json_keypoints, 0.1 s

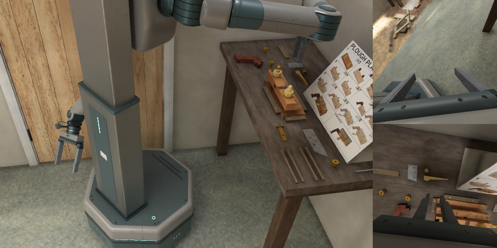R 649 -353 927, -1 0 -100, -58 -82 0, 33. L -256 252 392, -56 -31 -77, -17 95 -26, 128. Base. Camera -753 -1030 1845, 53 51 -67, 71 -70 3
{"right": {"points": [650.3, -353.0, 1047.1, 664.1, -330.9, 927.0, 633.6, -374.2, 927.2]}, "left": {"points": [-189.1, 288.5, 484.5, -268.6, 321.9, 372.9, -243.3, 181.1, 411.0]}, "base": [0.0, 0.0, 0.000]}

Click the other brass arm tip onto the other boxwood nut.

{"right": {"points": [705.7, -356.5, 1010.9, 720.9, -334.9, 890.9, 690.4, -378.3, 890.9]}, "left": {"points": [-189.3, 288.4, 484.2, -268.8, 321.8, 372.6, -243.5, 181.0, 410.7]}, "base": [-0.2, 0.0, 0.000]}
